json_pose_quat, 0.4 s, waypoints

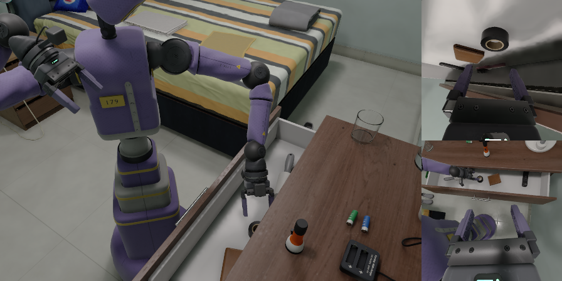R 277 -46 502, 39 63 -67, 85 -53 0, 68. L 350 348 88, 61 -6 -79, 9 100 0, 68. Camera 857 94 873, -72 15 -68, 21 98 0
{"right": {"position": [0.277, -0.046, 0.502], "rotation": [0.199, -0.798, -0.442, -0.356], "gripper": 0.068}, "left": {"position": [0.350, 0.348, 0.088], "rotation": [0.326, 0.041, 0.944, -0.015], "gripper": 0.068}}

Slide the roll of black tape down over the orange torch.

{"right": {"rotation": [0.200, -0.798, -0.442, -0.357]}, "left": {"position": [0.355, 0.352, 0.062], "rotation": [0.336, 0.018, 0.942, -0.008]}}
